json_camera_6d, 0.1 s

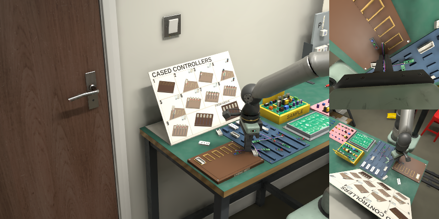R 312 144 1554, 2 88 47, -7 -47 88, 5. Camera 857, -2 -89 -45
{"arm": {"position": [0.312, 0.144, 1.554], "rotation": [-0.997, 0.055, -0.052, -0.071, -0.467, 0.881], "gripper": 0.005}}

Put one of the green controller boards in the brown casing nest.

{"arm": {"position": [0.312, 0.143, 1.553], "rotation": [-0.997, 0.054, -0.052, -0.071, -0.468, 0.881], "gripper": 0.000}}
